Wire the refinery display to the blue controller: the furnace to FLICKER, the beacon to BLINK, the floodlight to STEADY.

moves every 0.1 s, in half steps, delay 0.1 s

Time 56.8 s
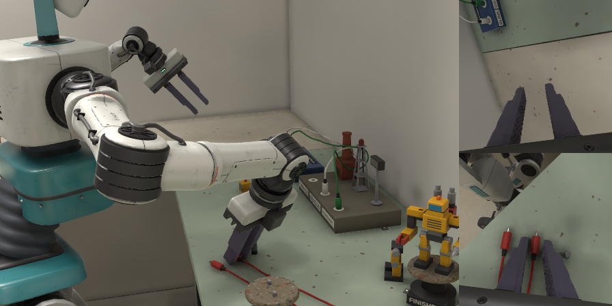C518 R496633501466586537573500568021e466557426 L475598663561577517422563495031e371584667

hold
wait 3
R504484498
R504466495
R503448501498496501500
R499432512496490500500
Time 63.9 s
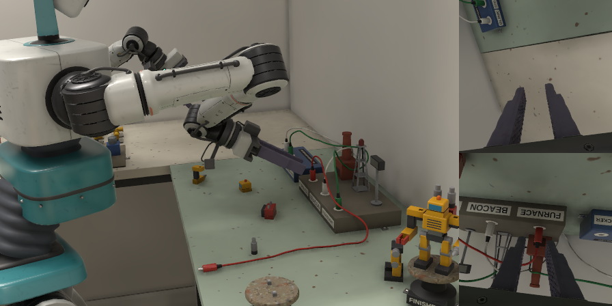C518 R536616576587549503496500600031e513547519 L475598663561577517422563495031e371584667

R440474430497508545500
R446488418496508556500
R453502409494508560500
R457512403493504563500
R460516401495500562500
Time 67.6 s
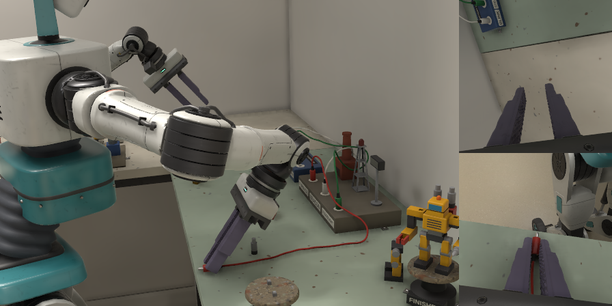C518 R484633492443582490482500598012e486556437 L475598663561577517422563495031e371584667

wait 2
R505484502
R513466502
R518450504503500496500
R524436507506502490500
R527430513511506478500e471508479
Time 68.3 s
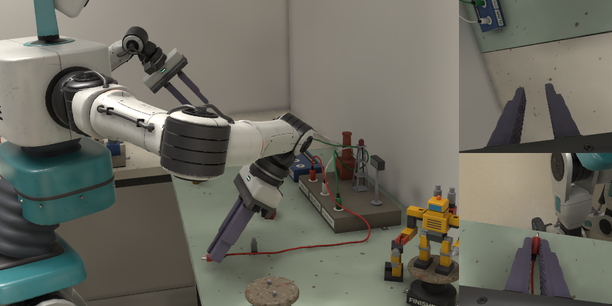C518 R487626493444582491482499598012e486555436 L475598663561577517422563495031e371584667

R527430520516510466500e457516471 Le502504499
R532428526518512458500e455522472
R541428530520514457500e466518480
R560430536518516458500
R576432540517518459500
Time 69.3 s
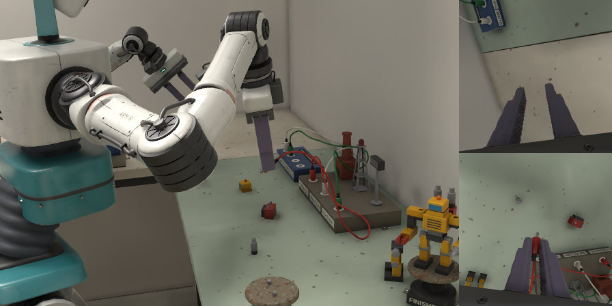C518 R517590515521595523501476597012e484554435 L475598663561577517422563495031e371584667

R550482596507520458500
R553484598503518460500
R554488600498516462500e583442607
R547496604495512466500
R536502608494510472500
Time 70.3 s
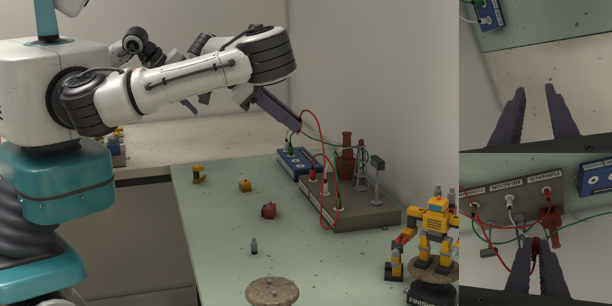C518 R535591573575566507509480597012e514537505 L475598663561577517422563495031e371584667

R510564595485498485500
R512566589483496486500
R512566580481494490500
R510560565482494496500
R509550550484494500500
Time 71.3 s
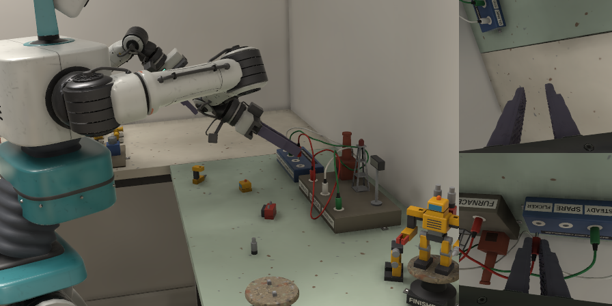C518 R538616604582557498502501600012e504551539 L475598663561577517422563495031e371584667

hold
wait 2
R502506499
R504512500
R503514501
R500514500
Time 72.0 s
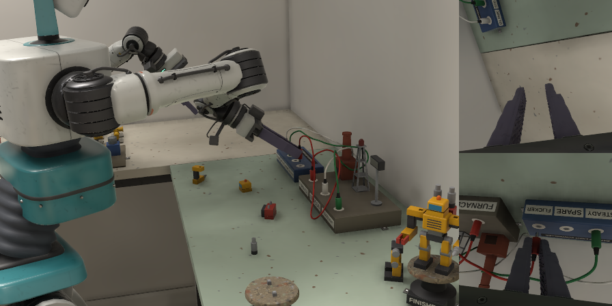C518 R539618604582557497502502600012e504551539 L475598663561577517422563495031e371584667

R500514500
R500512500
R500514500
R497516499499500503500
R497524499498502505500
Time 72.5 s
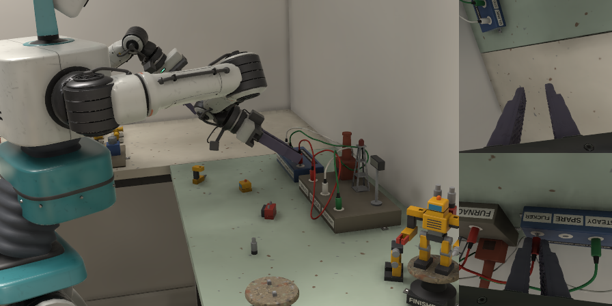C518 R539621604583556498502501600012e504553540 L475598663561577517422563495031e371584667

R497532499499500507500
R495538498500500509500
R495544498499500512500
hold
hold
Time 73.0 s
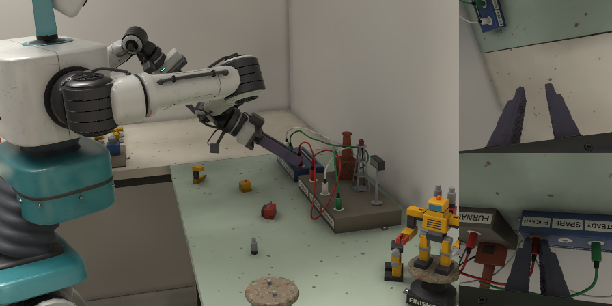C518 R539623604582557497503500600012e504555540 L475598662561577517422563495031e371584667

R495522498498498508500
R496510497497498504500
R499502498
R499498498498500501500
R499496498
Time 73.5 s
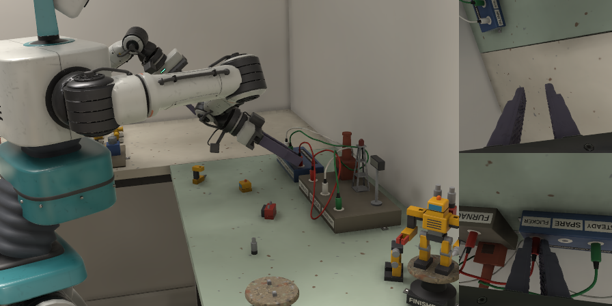C518 R539623604582557497502501600012e504554540 L475598663561577517422563495031e371584667

hold
R499496498500500500500
hold
R499496498500500500519
hold
hold
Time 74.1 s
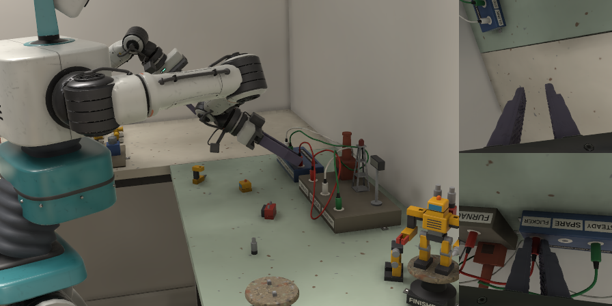C518 R539623604582557498502501600012e504554540 L475598663561577517422563495031e371584667

hold
hold
hold
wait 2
R489490501
R476476502
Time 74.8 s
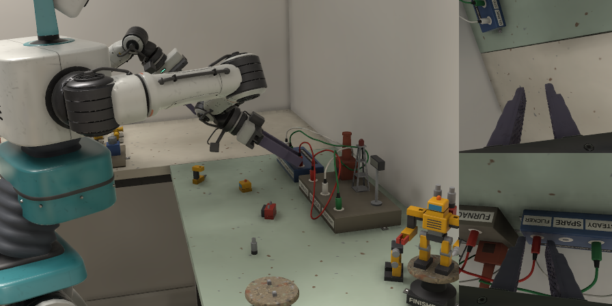C518 R539622604582557497502501600031e504554540 L475598663561577517422563495031e371584667

R462464502
R452458503501498502500
R441458509508490511500
R435462515515482524500
R435466519518476533500
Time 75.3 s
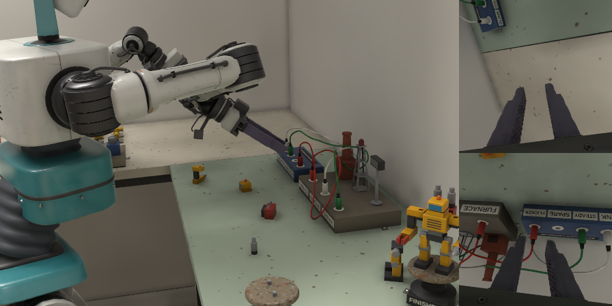C518 R526611606578562505496497600031e505546537 L475598663561577517422563495031e371584667

R438470520521472539500
R445474516518474538500
R455478513515480533500
R465484510511486524500
R473488508506490515500
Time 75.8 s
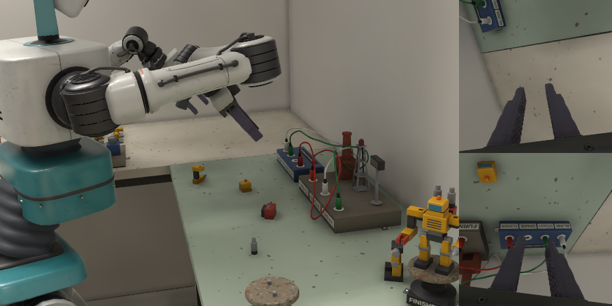C518 R512604610553579530480477595031e511543524 L475598663561577517422563495031e371584667

R484494504
hold
R500500500500500500500
hold
hold
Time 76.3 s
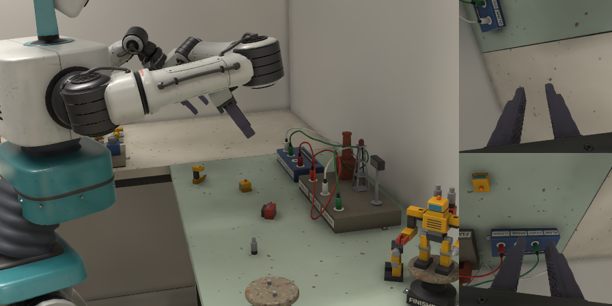C518 R508603611547582534477473594031e512543521 L475598663561577517422563495031e371584667

hold
hold
hold
hold
hold
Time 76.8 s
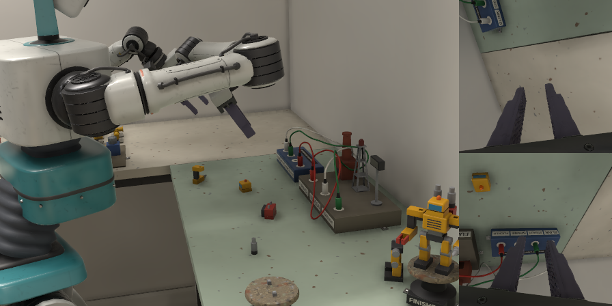C518 R508603611547582534477473594031e512543521 L475598663561577517422563495031e371584667

done
